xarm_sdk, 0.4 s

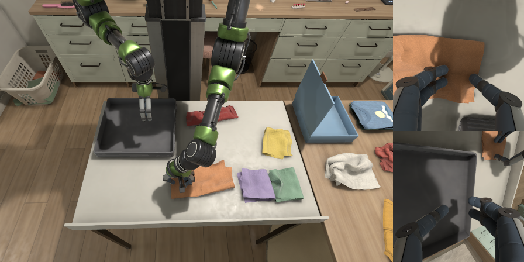R 271 -119 147, 47 -1 -88, 88 8 47, 33, tips 0 -26 146, 12 24 147, -12 24 147. L 505 8 26, 0 -1 -100, 5 -100 1, 35, tips 0 27 146, 12 -25 147, -12 -25 147. Base. Camera 828 35 868, -55 5 -83, 4 100 3
right.set_servo_cartesian([271.3, -119.4, 147.2, 152.2, 2.7, 93.9])
right.set_gripper_position(220)
right.move_thumb(0.0, -25.5, 145.7)
right.move_index(11.5, 24.3, 146.8)
right.move_middle(-11.5, 24.1, 146.6)
left.set_servo_cartesian([505.2, 7.9, 26.3, 179.6, 0.2, 3.0])
left.set_gripper_position(235)
left.move_thumb(0.0, 26.5, 145.6)
left.move_index(11.5, -25.4, 146.9)
left.move_middle(-11.5, -25.5, 146.9)
base.move(0.0, 0.0, 0.0)

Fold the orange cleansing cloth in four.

right.set_gripper_position(222)
right.move_thumb(0.0, -25.6, 145.6)
right.move_index(11.5, 25.1, 146.7)
right.move_middle(-11.5, 24.1, 146.7)
left.set_servo_cartesian([505.2, 8.4, 15.4, 179.9, -0.2, 2.5])
left.set_gripper_position(236)
left.move_thumb(0.0, 26.6, 145.6)
left.move_index(11.5, -25.0, 146.8)
left.move_middle(-11.5, -25.1, 146.9)
base.move(0.0, -0.2, 0.0)
